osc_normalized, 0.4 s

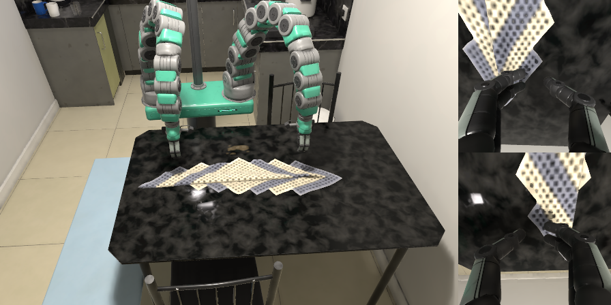R 499 -113 861, 0 1 -100, 100 -3 0, 29, tips 0 -23 146, 12 23 146, -12 23 146. L 523 430 864, 0 0 -100, -100 4 0, 29, tips 0 24 145, 12 -23 147, -12 -23 147. Camera 1634 15 1818, -75 7 -65, 10 99 -1

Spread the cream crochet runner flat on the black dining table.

[0.000, -0.028, -0.006, 0.000, 0.000, -0.013, 0.54, 0.000, 0.000, 0.000, 0.000, 0.000, 0.000, 0.000, 0.000, 0.000, 0.001, -0.011, -0.009, 0.000, 0.000, 0.000, 0.54, 0.000, 0.000, 0.000, 0.000, 0.000, 0.000, 0.000, 0.000, 0.000]
